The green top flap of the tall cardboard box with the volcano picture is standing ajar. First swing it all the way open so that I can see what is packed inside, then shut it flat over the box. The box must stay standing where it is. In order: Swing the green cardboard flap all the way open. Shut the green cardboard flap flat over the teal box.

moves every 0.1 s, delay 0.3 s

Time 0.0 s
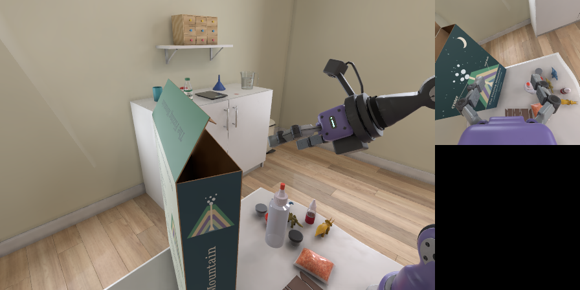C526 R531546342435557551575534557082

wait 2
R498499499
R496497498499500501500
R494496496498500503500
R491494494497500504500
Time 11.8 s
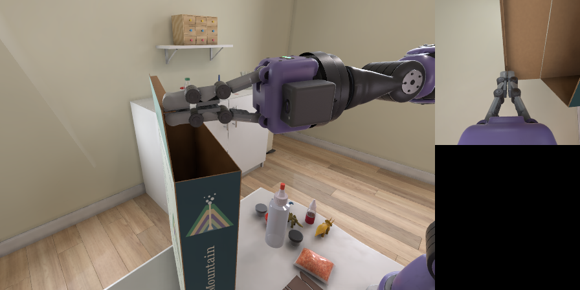C526 R492517300402508482508600502000

hold
R500500500
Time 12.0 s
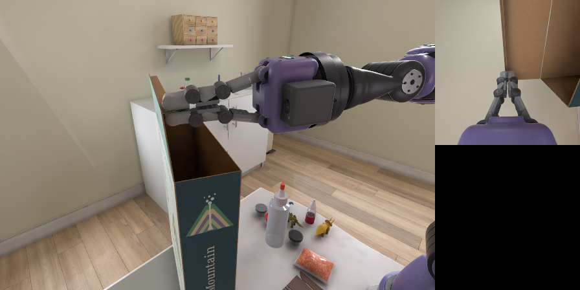C526 R492517300402508482508600502002

hold
R500500500501500499500
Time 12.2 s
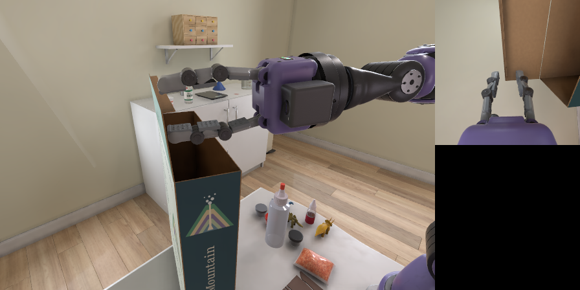C526 R492517300402509482508600502040

R500500500502500495500
R499499500503500491500
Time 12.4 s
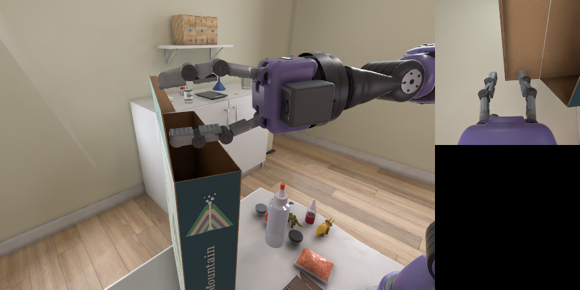C526 R492517300402509482509600502040

R497499499505499487500
R496501499506499485500
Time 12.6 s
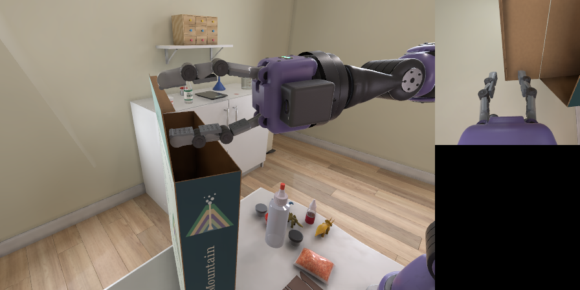C526 R492517300402511482510599503040

R497505499506500484500
R497508499505500484500
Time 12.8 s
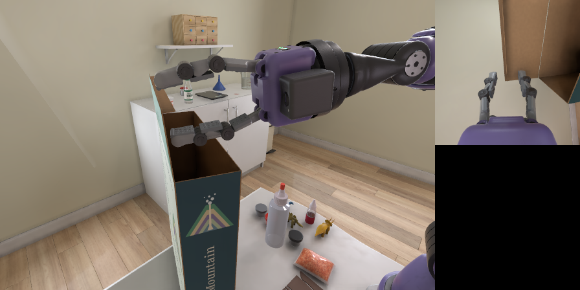C526 R492517300403519482518598506040

R499508500505499484500
R503506501506500485500
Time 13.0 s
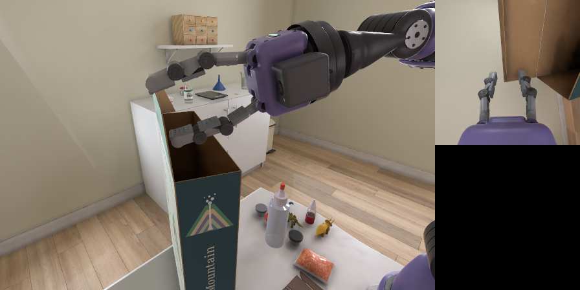C526 R491517299407531482530595511040

R511503504506501487500
R518502507506503489500
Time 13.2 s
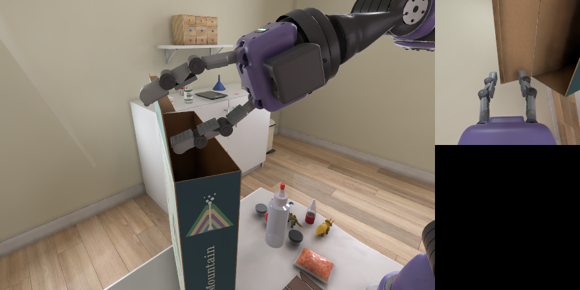C526 R491519299411544484542590514040

R521504508507504490500
R521506507507504492500
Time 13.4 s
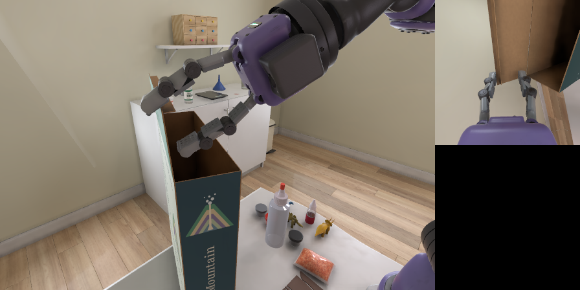C526 R492520299417554486551584518041

R520509506506504494500
R519512506506504496500
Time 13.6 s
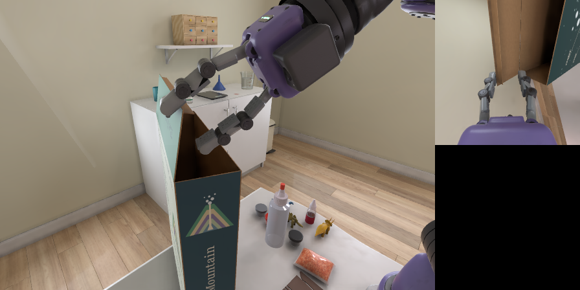C526 R496521301421561491558579521040

R516515506506505498500
R513517504505505499500
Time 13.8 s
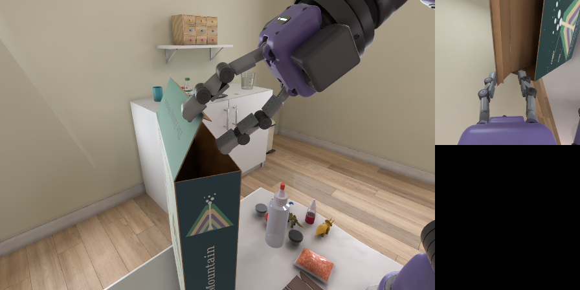C526 R501522303424565496563574523040

R510519503504504500500
R507520503503503500500
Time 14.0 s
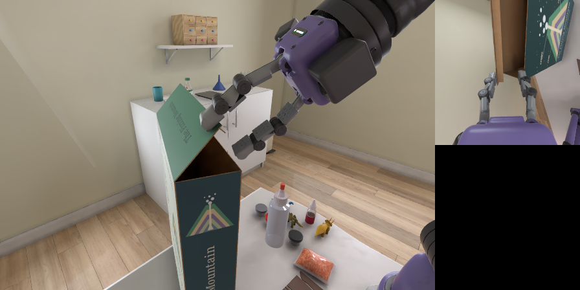C526 R505525304426567502565572524040

R504516502502502500500
R502510501
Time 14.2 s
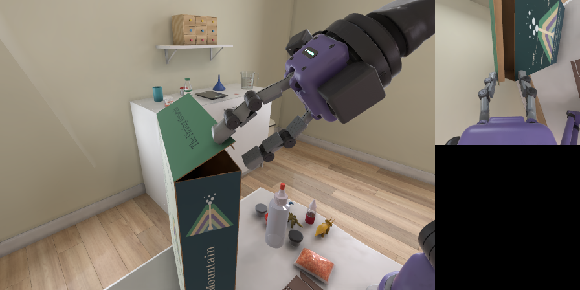C526 R507529304426567506566571524040

R501504501
hold
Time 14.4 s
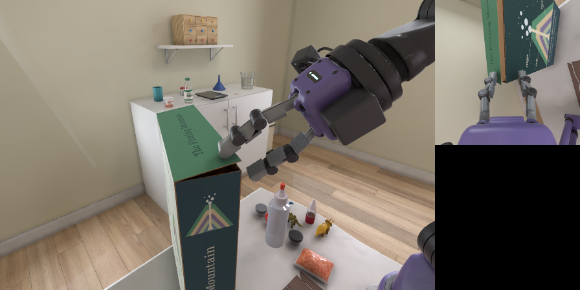C526 R509533305426567509567571524040

hold
R501493501
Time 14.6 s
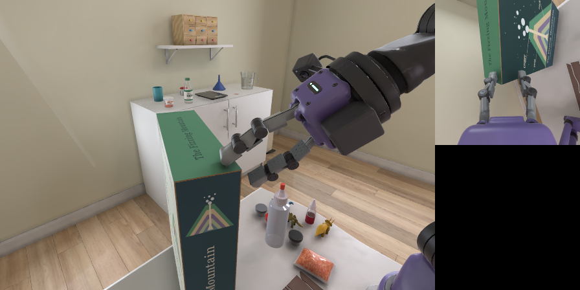C526 R509535305426566510566571524041

R503484502
R508476503501502500500
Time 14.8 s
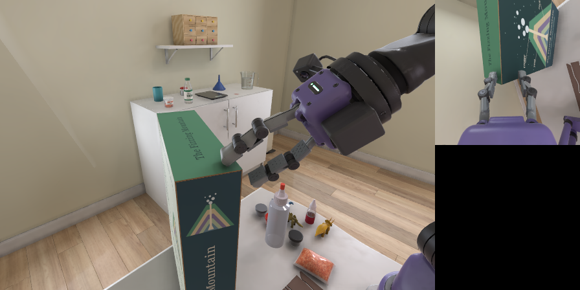C526 R509535305426566510566571524040

R514473505502502501500
R520475507503502501500
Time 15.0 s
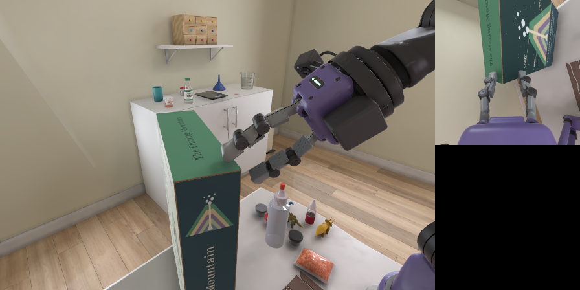C526 R509532305426567510567571524040

R523479509503504501500
R522484508503504501500
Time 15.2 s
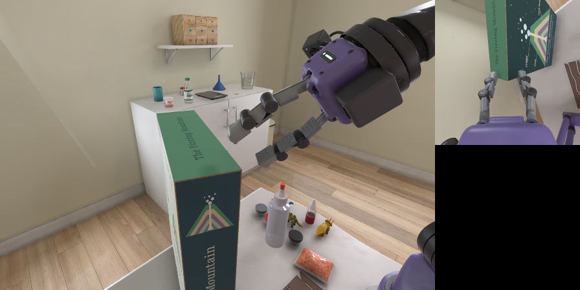C526 R512527306426566511567570524040

R519489507503503501500
R512494505
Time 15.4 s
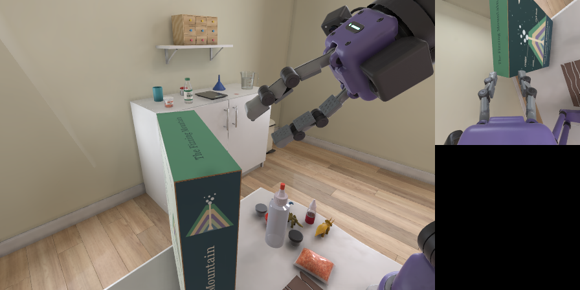C526 R517522308426565515567570524040

R504498502501501500500
hold
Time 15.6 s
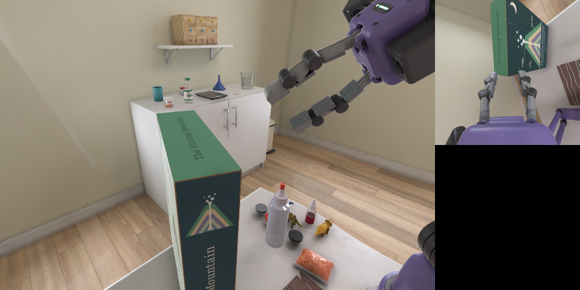C526 R521519309426564518567571524040

hold
R500500500
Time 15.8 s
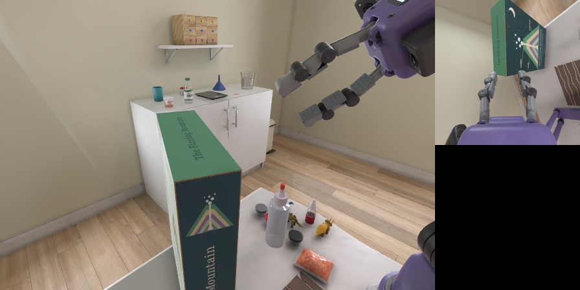C526 R523518310425564519567571524040

hold
hold
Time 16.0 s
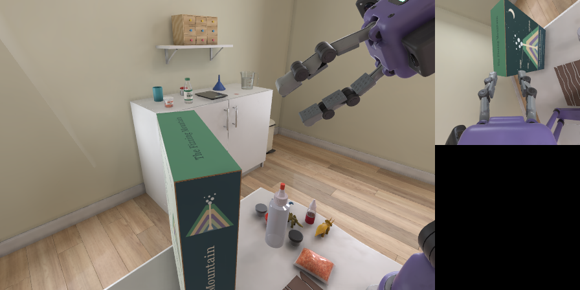C526 R523517310426564520567570524040

hold
hold
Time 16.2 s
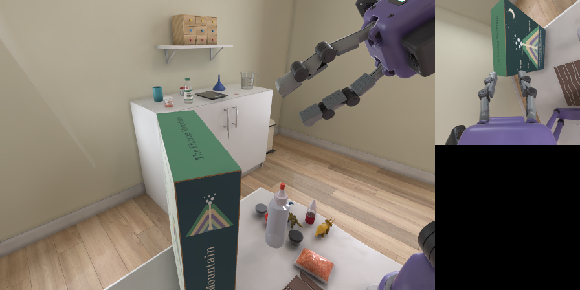C526 R523518310426564520567570524040

hold
hold
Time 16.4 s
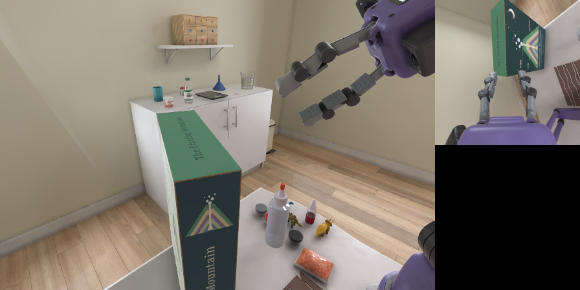C526 R523517310426564520567570524040

hold
hold
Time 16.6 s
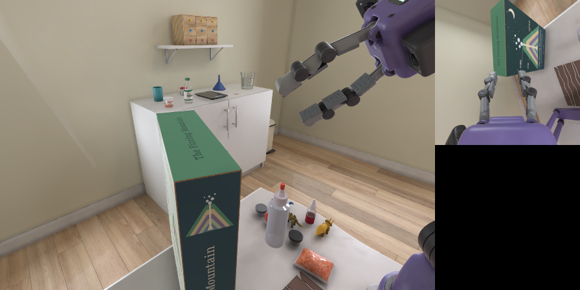C526 R523517310426564520567570524040

done
